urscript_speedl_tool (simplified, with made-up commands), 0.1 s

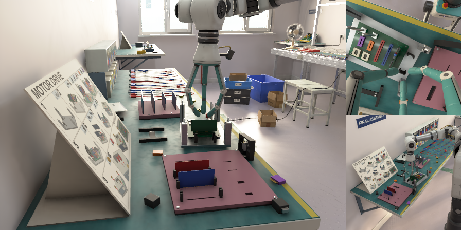R 90 256 783, -3 100 -2, -7 -2 -100, 24, tips 0 -18 200, 16 9 199, -16 10 200. Base. Camera 361, 0 32 95, 100 1 0

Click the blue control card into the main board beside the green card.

speedl(in_tool([-0.013, 0.146, -0.004, -0.02, 0.09, -0.10]), a=5)
rq_move(220)
set_thumb([0.000, 0.000, 0.000])
set_index([0.000, 0.000, 0.000])
set_middle([0.000, 0.000, 0.000])
set_base([0.000, 0.000, 0.00])
